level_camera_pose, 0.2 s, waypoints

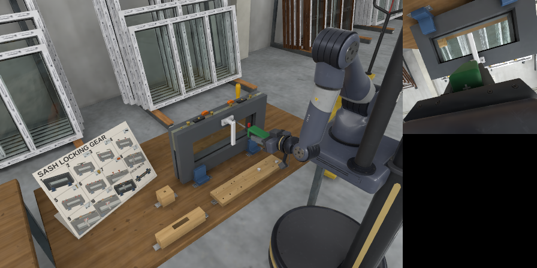R 196 636 879, -56 26 79, -81 1 -58, 42. Base. Camera 1629, -3 57 82, 100 6 0
R549659470444526579419501442042 B500500500

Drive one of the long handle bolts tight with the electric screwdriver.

R548659472443525579419501441032 B500500501
